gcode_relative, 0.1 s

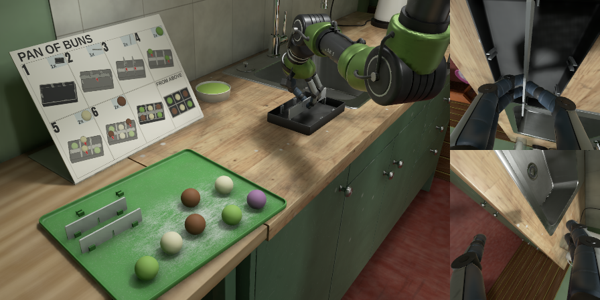R 508 -299 128, 63 -11 -77, 76 -13 64, 126, tips 0 -75 146, 12 74 147, -12 74 147. L 550 99 47, 0 -38 -93, 92 37 -15, 0, tips 0 8 144, 12 -6 146, -12 -6 146. Base. Camera -366 783 540, 78 -37 -50, -43 -90 -1

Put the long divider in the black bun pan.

T2 G91 G1 X0.2 Y0.3 Z-5.1
